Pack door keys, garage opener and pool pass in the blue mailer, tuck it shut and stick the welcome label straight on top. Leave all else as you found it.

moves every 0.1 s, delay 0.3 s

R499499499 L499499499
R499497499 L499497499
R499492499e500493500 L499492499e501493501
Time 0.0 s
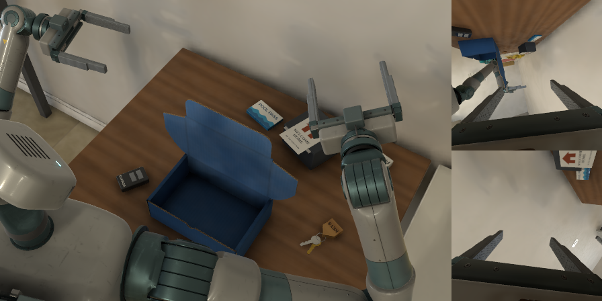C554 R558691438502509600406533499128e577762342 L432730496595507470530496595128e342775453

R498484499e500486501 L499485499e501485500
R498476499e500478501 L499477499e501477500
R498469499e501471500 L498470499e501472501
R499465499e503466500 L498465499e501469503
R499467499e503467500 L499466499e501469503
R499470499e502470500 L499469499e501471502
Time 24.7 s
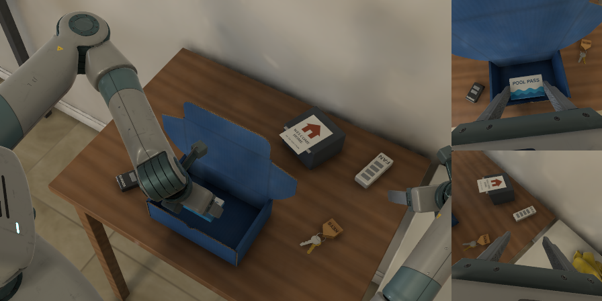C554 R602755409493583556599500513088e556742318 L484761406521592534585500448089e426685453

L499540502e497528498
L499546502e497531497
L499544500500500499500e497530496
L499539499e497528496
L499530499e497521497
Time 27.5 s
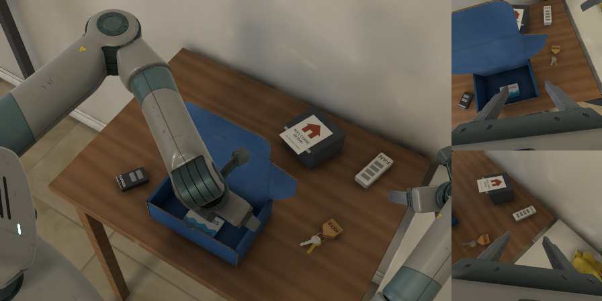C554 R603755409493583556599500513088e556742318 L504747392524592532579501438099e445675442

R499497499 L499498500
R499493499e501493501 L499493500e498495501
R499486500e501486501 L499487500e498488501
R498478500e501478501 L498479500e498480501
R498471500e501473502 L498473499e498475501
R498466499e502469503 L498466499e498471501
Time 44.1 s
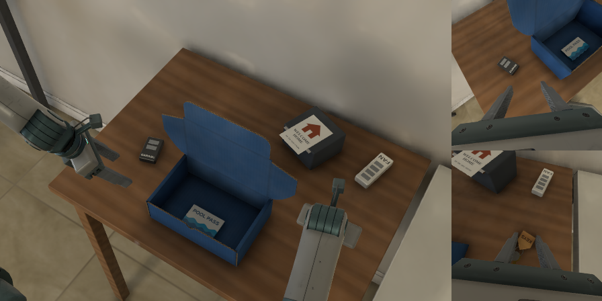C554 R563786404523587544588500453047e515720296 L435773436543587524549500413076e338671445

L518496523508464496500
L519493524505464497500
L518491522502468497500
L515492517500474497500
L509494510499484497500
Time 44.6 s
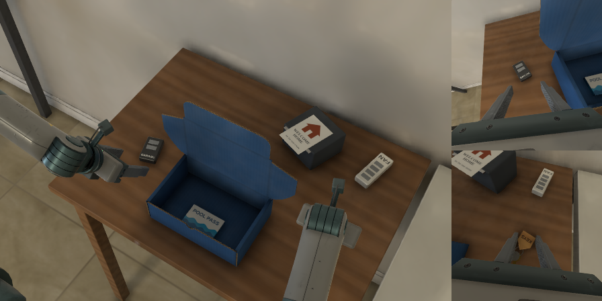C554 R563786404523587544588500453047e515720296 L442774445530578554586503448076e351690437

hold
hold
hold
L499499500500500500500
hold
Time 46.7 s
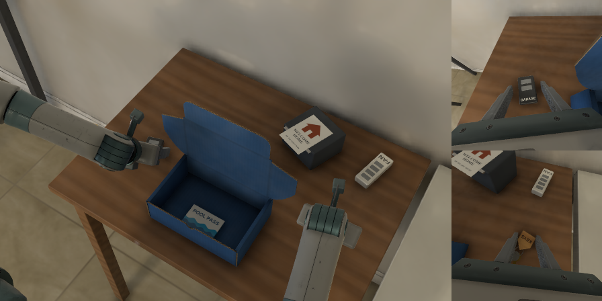C554 R563786404523587544588500453047e515720295 L450786462516578560596500474071e363696432

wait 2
R499483500 L499484500
R496467498 L499469500
R483454493500501500500 L499456500e496479514
R465453486 L497456501
R447458483 L490468504500499500500
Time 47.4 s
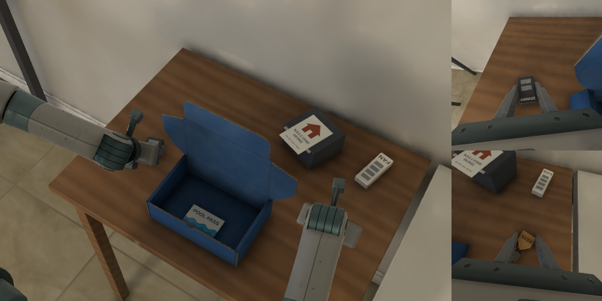C554 R563784404523587544588500453047e515720295 L450784462517578560596500474045e362696432

R437462485499500499500 L481482510500498499500
R430467492499498499500 L469494517500496500500
R426471499499496499500 L464499521500495500500e474494506
R424477508500494499500 L464500521500495501500e477494505
R424481516500492499500 L471500518501495501500e483494504
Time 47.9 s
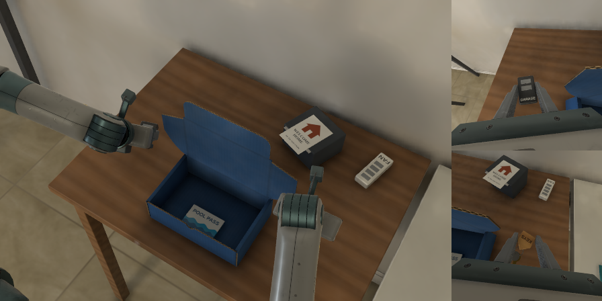C554 R543765399525587544588499452047e513722287 L445770464516578561597499475045e355688437

R425487525500490500500 L482499511
R427491533500488500500
R430496540500488500500 L497499501500499500500
R433499545500488500500
R437502549501488501500
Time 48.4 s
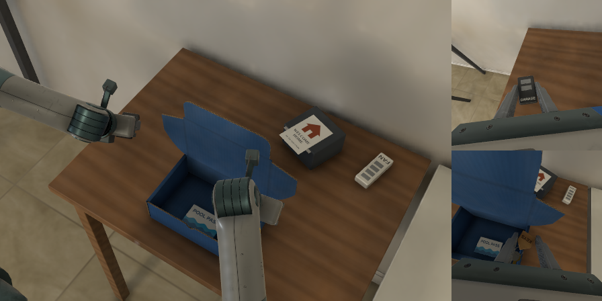C554 R516758404521586545592498461047e506726291 L434771471512578562598500481045e348686439

R441504551501489502500
R449505548501492502500
R459505541500494502500
R475503526
R488501513
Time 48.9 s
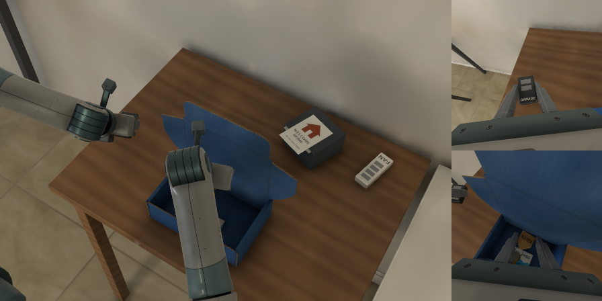C554 R487759425512587549597499478047e493729313 L434771471511578562598500482045e348686439

hold
hold
hold
hold
hold
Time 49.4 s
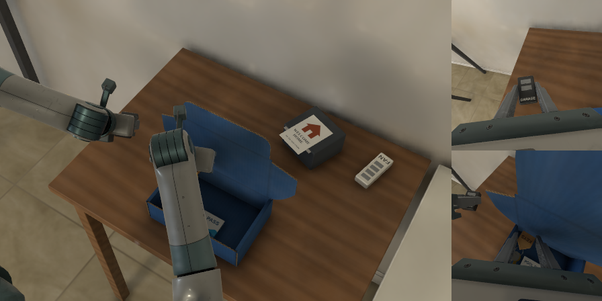C554 R480760432510587549598500480047e489728319 L434771471512578562598500482045e348686439

R500512499
R500526498
R500541498
R500546498
R500545498
R500540498
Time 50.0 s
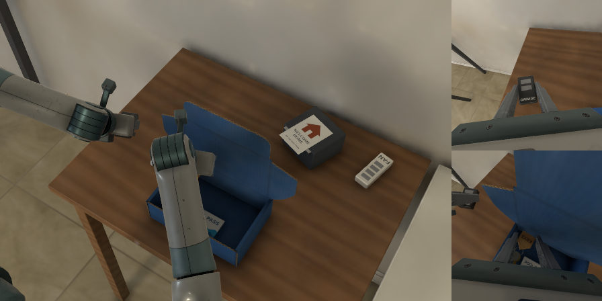C554 R481767432510587548598500480047e487729318 L434771471512578562598500482045e348686439

R500531499
R500523499
R499514499
R499506499500500500511
hold
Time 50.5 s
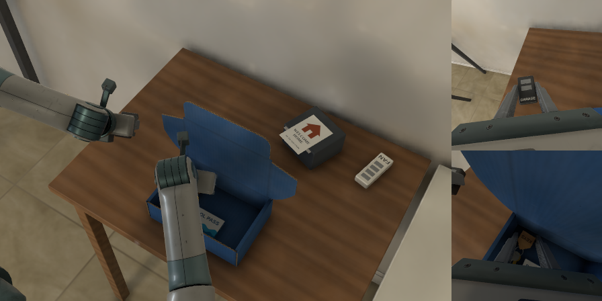C554 R481783432510587549598500480047e484732315 L434771471512578562598500482045e348686439

R500499499
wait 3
R500486499
R500472499
R500451499
R501440496500501500500e514492509
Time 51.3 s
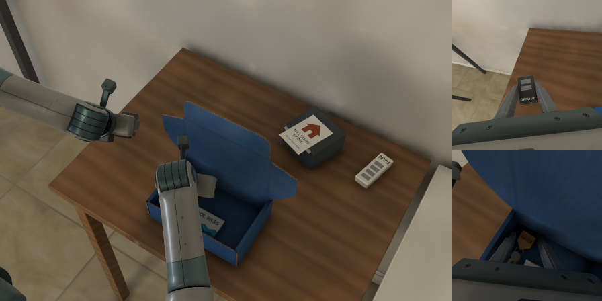C554 R481785432510587548598500480058e484732315 L434771471512578562598500482045e348686439

R508441482500503500500
R517451465500506500500 L501497496
R527467448500509501500 L508493484500502500500
R535478438500511502500 L517487468501504500500
R542484435500512503500 L528482451501507499500e522504497
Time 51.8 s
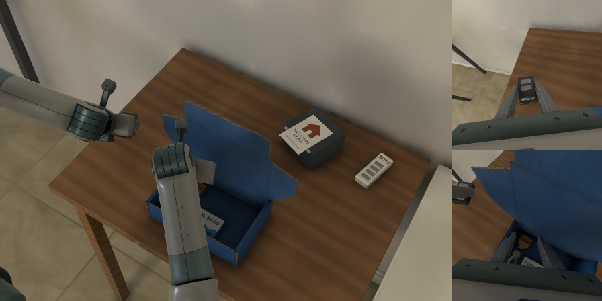C554 R482766430511587549598500479058e489730315 L434771471512578562598500482045e348686439

R549486437499511503500 L536480440501509499500e530504496
R555486443498510504500 L542480436501512500500e536504494
R560486449497509505500 L546482435501515500500e540505492
R564484456498509504500 L551485438500517500500e542504491
R567483460498509502500 L554488439500519500500e544502490
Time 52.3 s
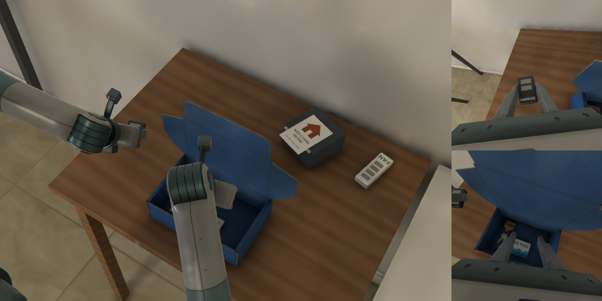C554 R495757408515587547594503466058e496731298 L442766458516577561597499475045e353687438

R568482462499510499500 L558491443500520500500e547500488
R567483461500510497500 L562492445500521500500e548498487
R559485463501510494500 L565495451500522500500e549497485
R548488467501509493500 L568497455499522500500e549495484
R530491478501507494500 L571499462499521500500e550493482
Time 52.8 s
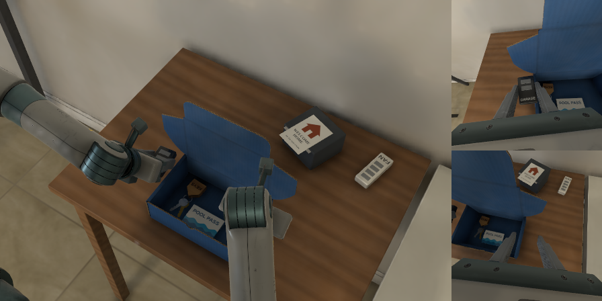C554 R522751390516589543589506454058e509725283 L463760433530577556588500453045e371689435

L572500468499519500500e550492479
L566502476499516500500e545493479
R499499499 L556501484499512500500e538493481
L536500491500508499500
hold
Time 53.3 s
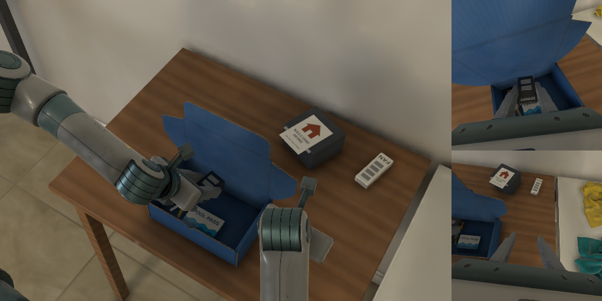C554 R541746378527587542583501444058e515720272 L492760415544578545571501429045e392687428

hold
hold
hold
hold
hold
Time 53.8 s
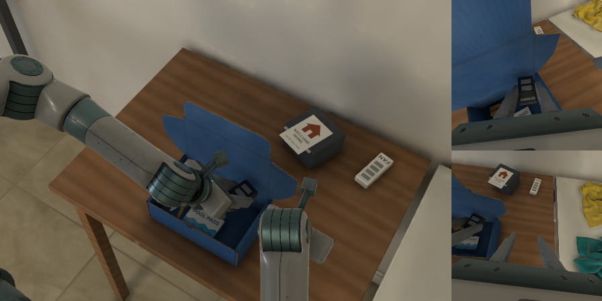C554 R541747378528587541583500444058e515720272 L508760411549578539562500421045e401685423

L499512499500499500500
L498526500
L498541500e501521484
L498546500500499500500e501523482
L498544499e502521481
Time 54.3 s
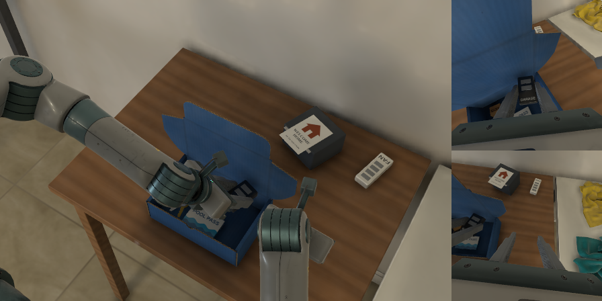C554 R541747378528587541583500444058e515720272 L508764411549578539562500422045e401687421

L498539499e502520482
L498530499e501515486
L498523500
L499513500
L498510500500500500510
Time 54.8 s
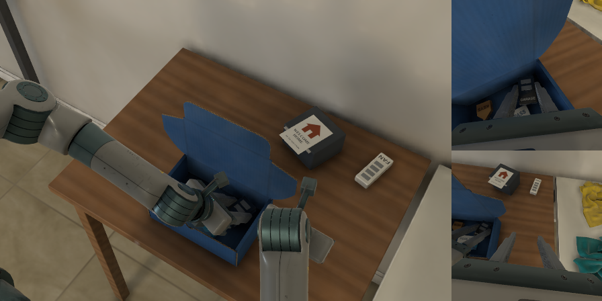C554 R541747378528587541583500444058e515720272 L507782411549578540563500422045e402696414

hold
hold
L500498500500500499500
hold
hold
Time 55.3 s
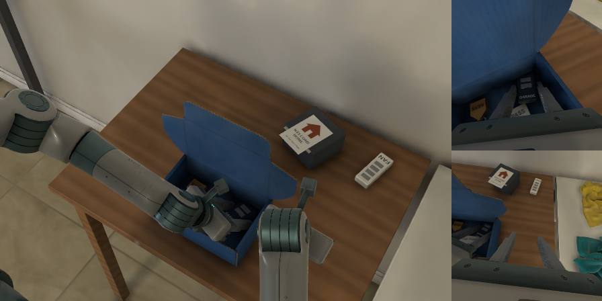C554 R541747378528587541583500444058e515720272 L507785411548578540563501422055e402698413

hold
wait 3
L498498499
L497498499
hold
hold
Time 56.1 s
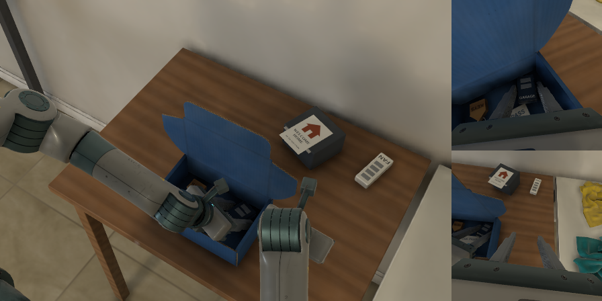C554 R541747378528587541583500444058e515720272 L507785411549578540563500422055e402698413

L499499500
hold
hold
R499499503501491496500 L499486499
R500499507502482493500 L499471500
R501498513503472489500 L499450500e500475520
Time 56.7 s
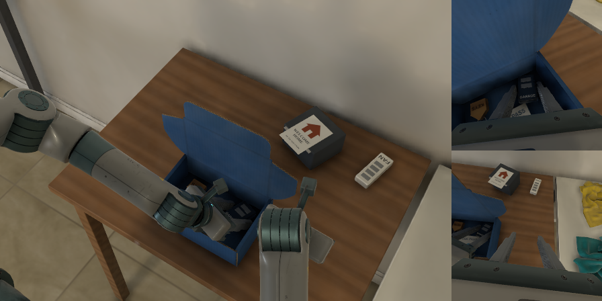C554 R541747378528587541583500444058e515720272 L507785411549578540563500422055e402698413

R502496517504467488471 L498437500499500501500e503466525
R502494520503463487500 L495430497496498509500e513453524
R503493522503461487500 L490430494491498518500e522446519
R503491524502461488500 L481432493485501527500
R503490525501460490500 L471436495481506531475
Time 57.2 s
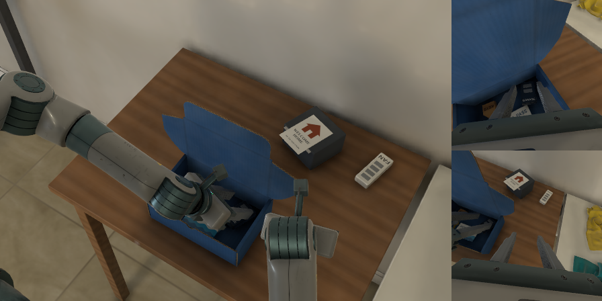C554 R542746383523582552595491471041e519716267 L507769411549578539563500422055e401692418

R502487527499460492500 L459439502478515530500
R501486527496460494500 L450444510477523525500
R499485526493460497500 L443450520477530518500
R497485524491460500500 L439458529479534511500
R496484520488461503500 L439466537483537504500
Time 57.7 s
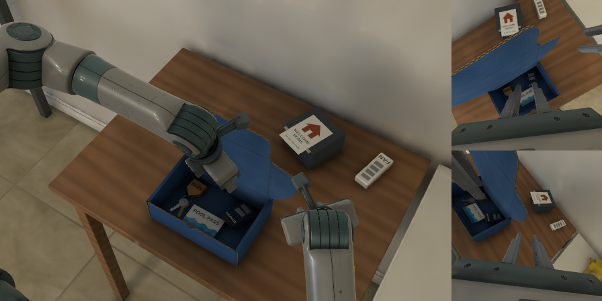C554 R543743394500580560592476532029e534701270 L495741411516598514553504415030e404666430

R494483516486463505500 L441474542486539498500
R493484511485468506500 L445482547491540493500e438492526
R492486507486474506500 L450488552495540490500
R494490503490484504500 L459495556501539487500
L469501557506538485500
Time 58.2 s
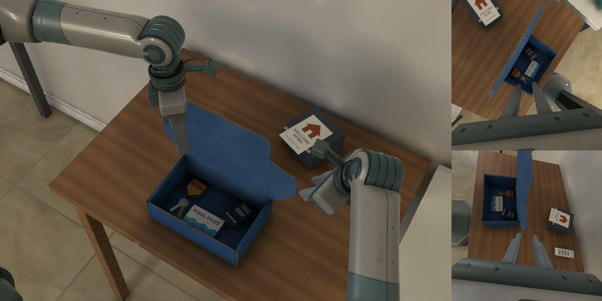C554 R542737402470588537562488578029e542690295 L472727425509598485503484401030e380659444

L482506553510532485500
L493508545512525486500
L499506529510515491500
hold
hold
